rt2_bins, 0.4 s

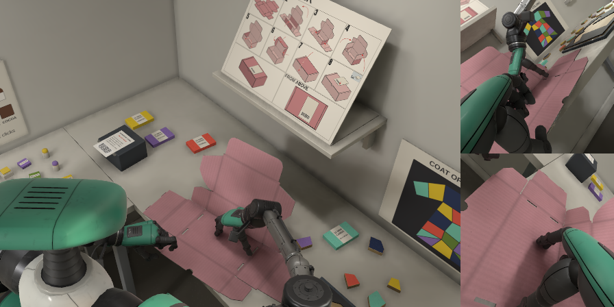R 529 -40 819, 1 -5 -100, 12 99 -5, 96, tips 15 -12 123, 24 105 125, 7 105 124, -10 40 66, -22 39 60. L 372 77 842, 36 -38 -85, -57 63 -52, 22, tips 16 -21 107, 17 -72 107, 6 -43 74, -10 -40 66, -21 -39 60. Base. Camera -201 -534 1972, 60 42 -68, 57 -82 0

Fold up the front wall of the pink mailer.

0 128 128 126 128 128 128 0 128 128 128 128 128 128 127 129 128 128 128 128 128 128 128 127 108 121 125 125 129 197 128 128 128 128 128 128 128 128 128 128 128 128 128 128 128 128 128 128
